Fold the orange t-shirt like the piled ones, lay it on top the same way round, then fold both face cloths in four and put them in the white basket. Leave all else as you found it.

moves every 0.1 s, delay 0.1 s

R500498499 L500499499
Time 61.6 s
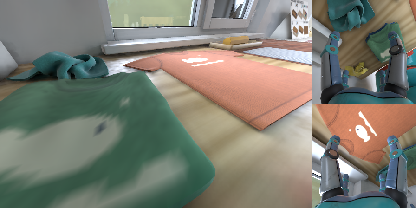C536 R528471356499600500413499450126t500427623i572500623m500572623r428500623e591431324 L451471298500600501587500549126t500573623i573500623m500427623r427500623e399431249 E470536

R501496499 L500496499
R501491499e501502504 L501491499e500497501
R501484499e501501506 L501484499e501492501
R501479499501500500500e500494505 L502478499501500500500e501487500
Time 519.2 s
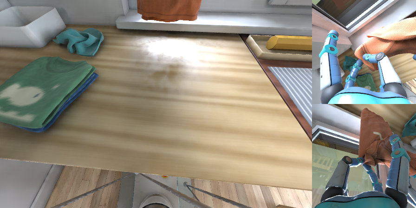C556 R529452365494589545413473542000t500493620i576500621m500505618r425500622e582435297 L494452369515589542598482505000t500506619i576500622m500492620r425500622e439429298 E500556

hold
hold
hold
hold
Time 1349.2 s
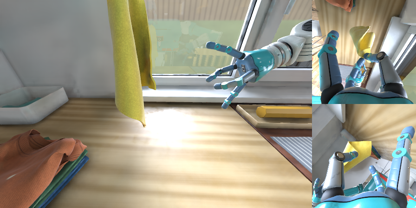C530 R542526326412547503496500400041t500473623i593500611m500527623r404500608e630494265 L487475324500600500420500560002t500508620i575500622m500494619r425500621e432413277 E500530

hold
hold
hold
hold
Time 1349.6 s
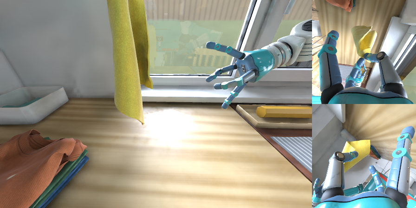C530 R542526326412547503496500400041t500473623i593500611m500527623r404500608e630494265 L487475324500600500420500560002t500508620i575500622m500494619r425500621e432413277 E500530

hold
hold
hold
hold
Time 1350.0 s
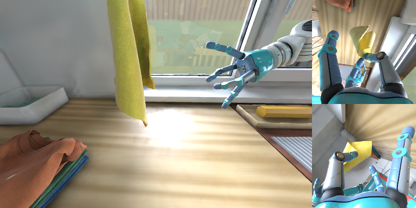C530 R542526326412547503496500400041t500473623i593500611m500527623r404500608e630494265 L487475324500600500420500560002t500508620i575500622m500494619r425500621e432413277 E500530

hold
hold
hold
hold
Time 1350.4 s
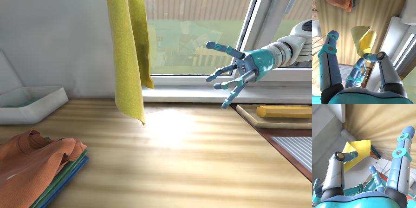C530 R542526326412547503496500400041t500473623i593500611m500527623r404500608e630494265 L487475324500600500420500560002t500508620i575500622m500494619r425500621e432413277 E500530

hold
hold
hold
hold
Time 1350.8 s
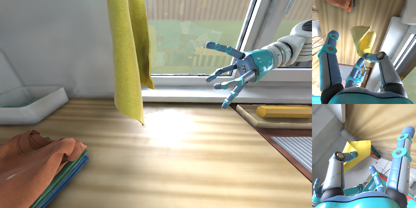C530 R542526326412547503496500400041t500473623i593500611m500527623r404500608e630494265 L487475324500600500420500560002t500508620i575500622m500494619r425500621e432413277 E500530

hold
hold
hold
hold
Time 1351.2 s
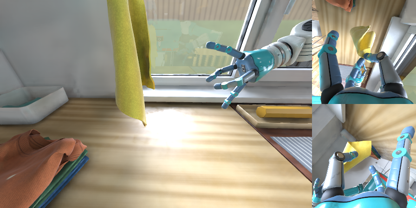C530 R542526326412547503496500400041t500473623i593500611m500527623r404500608e630494265 L487475324500600500420500560002t500508620i575500622m500494619r425500621e432413277 E500530

hold
hold
hold
hold
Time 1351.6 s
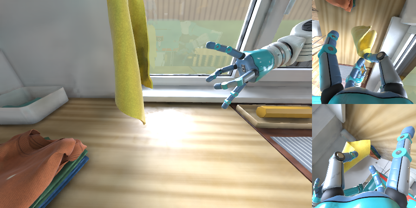C530 R542526326412547503496500400041t500473623i593500611m500527623r404500608e630494265 L487475324500600500420500560002t500508620i575500622m500494619r425500621e432413277 E500530

hold
hold
hold
hold
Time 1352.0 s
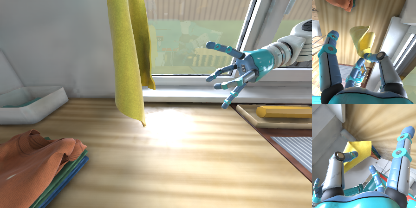C530 R542526326412547503496500400041t500473623i593500611m500527623r404500608e630494265 L487475324500600500420500560002t500508620i575500622m500494619r425500621e432413277 E500530

hold
hold
hold
hold
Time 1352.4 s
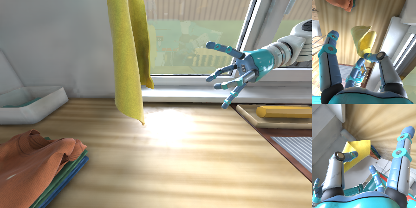C530 R542526326412547503496500400041t500473623i593500611m500527623r404500608e630494265 L487475324500600500420500560002t500508620i575500622m500494619r425500621e432413277 E500530

hold
hold
hold
hold
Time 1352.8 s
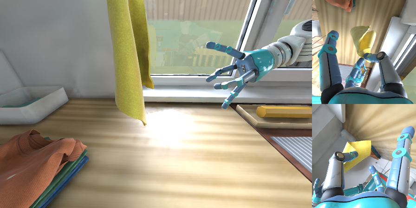C530 R542526326412547503496500400041t500473623i593500611m500527623r404500608e630494265 L487475324500600500420500560002t500508620i575500622m500494619r425500621e432413277 E500530

hold
hold
hold
hold
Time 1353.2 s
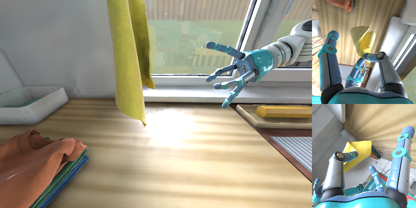C530 R542526326412547503496500400041t500473623i593500611m500527623r404500608e630494265 L487475324500600500420500560002t500508620i575500622m500494619r425500621e432413277 E500530

hold
hold
hold
hold
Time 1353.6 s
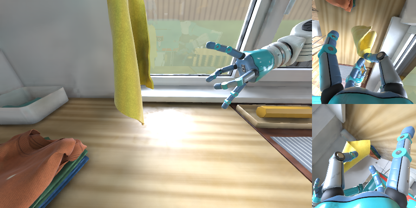C530 R542526326412547503496500400041t500473623i593500611m500527623r404500608e630494265 L487475324500600500420500560002t500508620i575500622m500494619r425500621e432413277 E500530

hold
hold
hold
hold
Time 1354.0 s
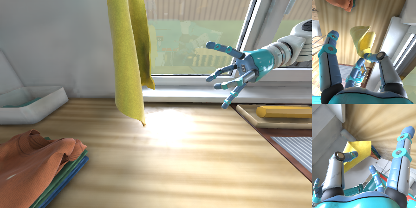C530 R542526326412547503496500400041t500473623i593500611m500527623r404500608e630494265 L487475324500600500420500560002t500508620i575500622m500494619r425500621e432413277 E500530

hold
R496498499
R491497499500502501500
R486497500501504501500
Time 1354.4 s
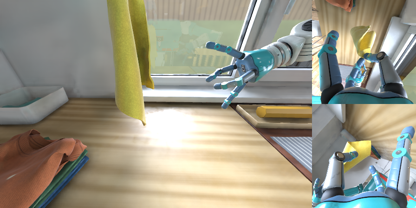C530 R541526326412547504496500400041t500473623i593500611m500527623r404500608e629494265 L487475324500600500420500560002t500508620i575500622m500494619r425500621e432413277 E500530

R484497499501504501500t500502500i503500497m500499500
R480496499500505502500t500501500
R477497500500506502500t500501500
R475496500501507502500e495496508
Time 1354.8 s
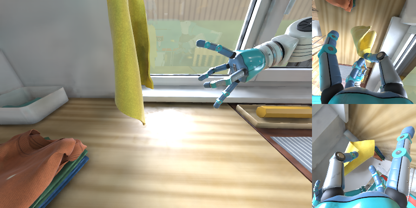C530 R534525327411545509490500401039t500474623i593500611m500527623r404500608e628495266 L487475324500600500420500560002t500508620i575500622m500494619r425500621e432413277 E500530

R475495499501507502500t500501500e495494509
R475496499500507502500m500499500e493495510
R475497499500507503500e491493512
R475496500501507503500
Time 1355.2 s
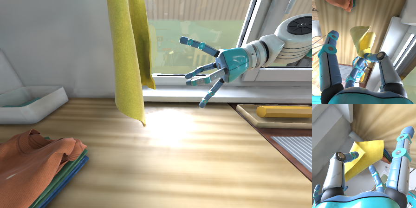C530 R523524327411542519480501402038t500475623i593500612m500526623r404500608e625494271 L487475324500600500420500560002t500508620i575500622m500494619r425500621e432413277 E500530

R476496499501506502500t500501500
R479496499500506501500m500499500
R482497499500505501500
R485497498500503502500e490493510
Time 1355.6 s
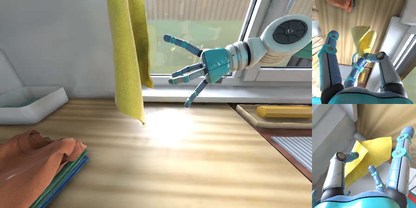C530 R513523328412539528470501405036t500475623i593500612m500526623r404500608e621486277 L487475324500600500420500560002t500509620i575500622m500494619r425500621e432413277 E500530

R489497498500502502500t500499500e495514501
hold
R499498500500501500500
hold
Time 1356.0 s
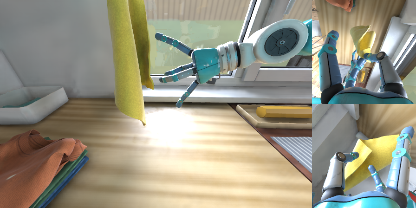C530 R508522328412537531467500406036t500475623i593500612m500525623r404500608e618487280 L487475324500600500420500560002t500509620i575500622m500494619r425500621e432413277 E500530

hold
hold
hold
hold
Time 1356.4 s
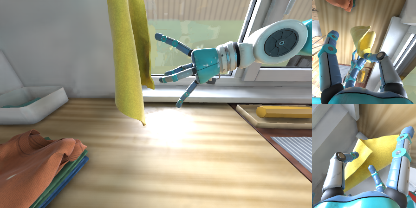C530 R508522328413537531466500406037t500475623i593500612m500525623r404500608e618487280 L487475324500600500420500560002t500509620i575500622m500494619r425500621e432413277 E500530

hold
hold
hold
R500499499499501501500
R500500499498502503500
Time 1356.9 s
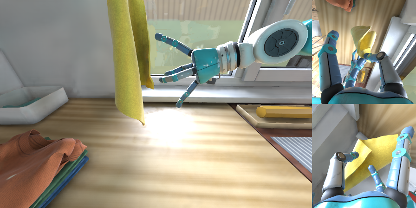C530 R508522328413537531466500406037t500475623i593500612m500525623r404500608e618487280 L487475324500600500420500560002t500509620i575500622m500494619r425500621e432413277 E500530

R499501499496502505500
R499501500495503506500
R498502500494504507500
R497503499493504509500
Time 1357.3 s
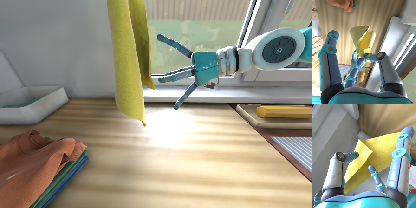C530 R508523328411532533463491408037t500475623i593500612m500525623r404500608e618490279 L487475324500600500420500560002t500508620i575500622m500494619r425500621e432413277 E500530

R495502499493504510500
R494502500493504509500
R494502500493504509500
R494502500493504509500t500501500
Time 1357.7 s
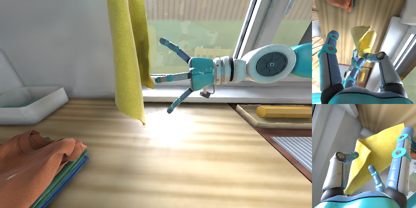C530 R505525329409523535460476412037t500475623i593500612m500525623r404500608e617498277 L487475324500600500420500560002t500508620i575500622m500494619r425500621e432413277 E500530

R493502501495503507500
R492502501497502504500
R490501503m500499500
R488501504
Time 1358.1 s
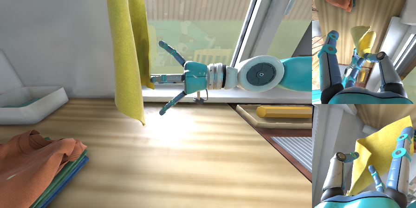C530 R502526329409518537459467415036t500476623i593500612m500525623r404500608e614506275 L487475324500600500420500560002t500508620i575500622m500494619r425500621e432413277 E500530

R487500504
R488501503t500501500
R491500503
R494499502
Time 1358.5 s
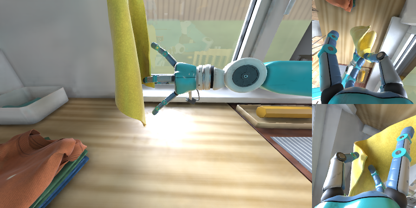C530 R497527331409518537459467415034t500476623i593500612m500524623r404500608e609510276 L487475324500600500420500560002t500509620i575500622m500494619r425500621e432413277 E500530

R497499501
hold
hold
hold
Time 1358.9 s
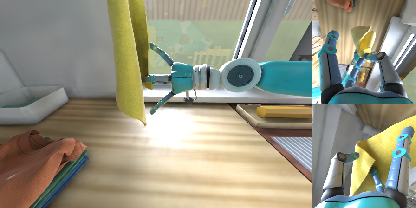C530 R496527332409518537459467415034t500476623i593500612m500524623r404500608e607511277 L487475324500600500420500560002t500509620i575500622m500494619r425500621e432413277 E500530

hold
hold
hold
Rt500502500m500499500
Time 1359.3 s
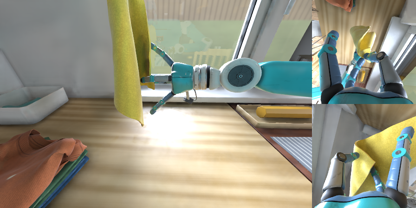C530 R496527332409518537459467415034t500476623i593500612m500524623r404500608e607511277 L487475324500600500420500560002t500509620i575500622m500494619r425500621e432413277 E500530

Rt500508497i502500498m500490496r501500501
Rt500502499i503500497m500498499r499500500
Rt500508497i502500498m500489496r501500501
Rt500500501i504500496m500500502r499500500
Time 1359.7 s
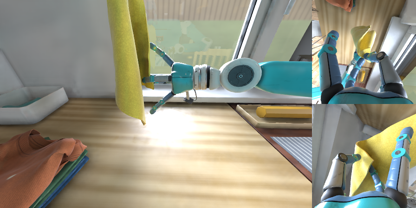C530 R496527332409518537459467415024t500481622i592500612m500519621r404500608e607511277 L487475324500600500420500560002t500509620i575500622m500494619r425500621e432413277 E500530

Rt500502499i504500497m500497499r501500501
Rt500497502i505500496m500504503r499500500
Rt500502499i503500497m500497499r501500501
Rt500498502i502500498m500502502r500500499
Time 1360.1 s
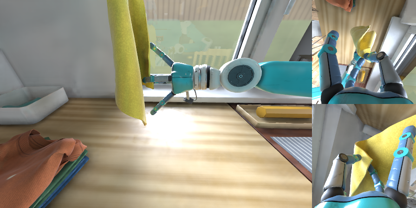C530 R496527332409518537459467415021t500482622i595500610m500517622r403500608e607511277 L487475324500600500420500560002t500509620i575500622m500494619r425500621e432413277 E500530

Rt500501500i501500499m500498500r501500500
Rt500508497i500500499m500488495r501500500
Rt500501500i502500498m500499500r497500498
Rt500506498i501500499m500491496r498500498
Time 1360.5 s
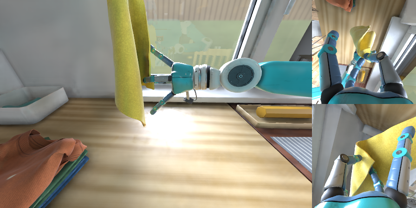C530 R496527332409518537459467415011t500487621i593500612m500511620r408500612e607511277 L487475324500600500420500560002t500508620i575500622m500494619r425500621e432413277 E500530

Rt500497501i504500497m500504502r496500496
Rt500497502m500505503
Rr498500498
Rm500502501r496500496
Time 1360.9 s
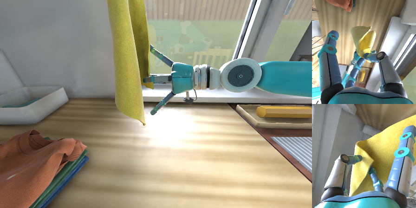C530 R496527332409518537459467415016t500485622i595500610m500514622r408500612e607511277 L487475324500600500420500560002t500509620i575500622m500494619r425500621e432413277 E500530

Rt500506497i499500501m500491496r497500497
Rt500502499i500500499m500498499r495500496
Rt500508496i498500501m500490495r497500497
Rt500511494i496500503m500484491r501500500
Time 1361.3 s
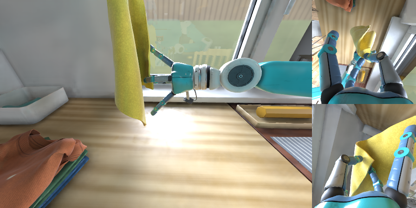C530 R496527332409518537459467415010t500487621i595500610m500511621r407500612e607511277 L487475324500600500420500560002t500509620i575500622m500494619r425500621e432413277 E500530

Rt500512493i495500504m500483489r504500503
Rt500512493i496500503m500483488r504500503
Rt500512493i497500502m500483488r503500502
Ri498500501
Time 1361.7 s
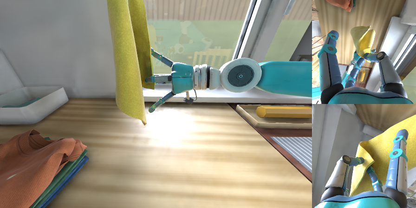C530 R496527332409518537459467415000t500492619i586500616m500506618r414500617e607511277 L487475324500600500420500560002t500509620i575500622m500494619r425500621e432413277 E500530

Rt500512492m500482487r501500500
Ri501500499
hold
hold
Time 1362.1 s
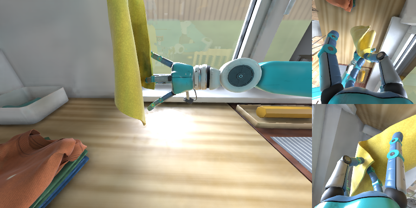C530 R496527332409518537459467415000t500492619i581500620m500506619r419500620e607511277 L487475324500600500420500560002t500509620i575500622m500494619r425500621e432413277 E500530

hold
hold
hold
hold
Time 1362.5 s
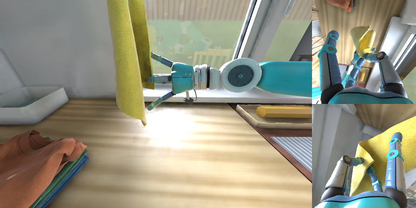C530 R496527332409518537459467415000t500492619i581500620m500506619r419500620e607511277 L487475324500600500420500560002t500509620i575500622m500494619r425500621e432413277 E500530

hold
hold
hold
hold
hold
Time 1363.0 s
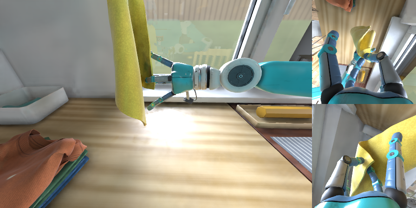C530 R496527332409518537459467415000t500492619i581500620m500506619r419500620e607511277 L487475324500600500420500560002t500509620i575500622m500494619r425500621e432413277 E500530

hold
hold
R502498499500499499500
R505496500501497497500e507477510 L500498500500501500500
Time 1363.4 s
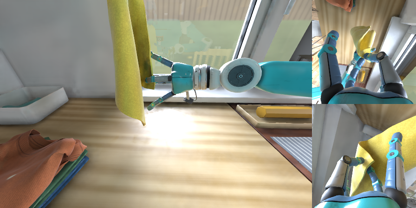C530 R496527332409518537459467415000t500492619i581500620m500506619r419500620e607511277 L487475324500600500420500560002t500509620i575500622m500494619r425500621e432413277 E500530

R509494501501496494500e509468512 L500499501500501499500
R512494502501496492500e509476506 L499499501500501499500
R514492502502495491500e508488500 L499499502500502499500
R516490501503493490500e508493498 L499499502500503499500
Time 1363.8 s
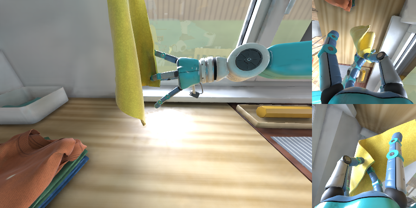C530 R500525333409526532461472412000t500492619i581500620m500506619r419500620e611501280 L486475325501600500421500562002t500508620i575500622m500494619r425500621e432414278 E500530

R516490501503492490500e507491499 L499500503500502499500
R516490502502492489500e507487500 L499500503500502499500
R515490502502493489500 L499500503500502498500
R516490502502493489500 L499500503500502498500
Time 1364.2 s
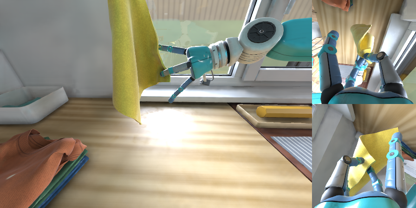C530 R507522333411539523467480408000t500492619i581500620m500506619r419500620e614496280 L486475327502600500424502565002t500508620i575500622m500494619r425500621e431415279 E500530

R515490501502492489500 L499500503500502499500
R515490501502493490500 L499500503500502499500
R515490501502493490500 L499501503
R514490501501493489500 L499502503500501499500
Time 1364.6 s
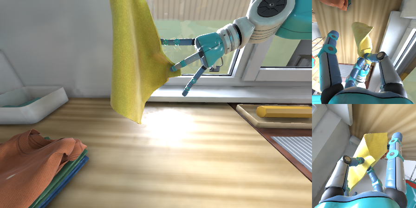C530 R514518334416552515475487404000t500492619i581500620m500506619r419500620e616489281 L486476328504600500425504567002t500508620i575500622m500494619r425500621e430416280 E500530

R514490501501493489500 L499503503500502499500
R515491501502493489500 L499503504500502499500
R514490501502492489500 L500504504500502499500
R513489501501493489500 L500505504
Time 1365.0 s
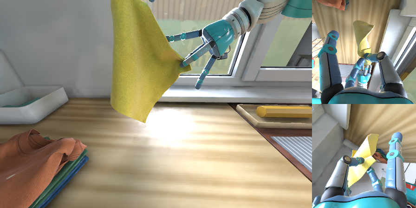C530 R521515334425565508484493402000t500492619i581500620m500506619r419500620e616483282 L485478330506600499427505568002t500508620i575500622m500494619r425500621e430418281 E500530

R512490501500495489500 L499506504500501499500
R513490501500496488500e495479505 L499506504501502498500
R513489501499499487500 L499507504501502498500
R512488501499501487500 L499509504500502499500
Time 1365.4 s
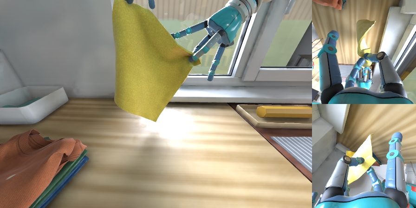C530 R526511335437577502490495401000t500492619i581500620m500506618r419500620e614475284 L485481333508600500429506570002t500508620i575500622m500494619r425500621e429420283 E500530

R512490501499502488500 L499512504500502499500
R511489501498502488500 L499513505500502498500
R509488501498503487500 L499514504500502498500
R506488502499503487500t500513492 L498514504501502499500
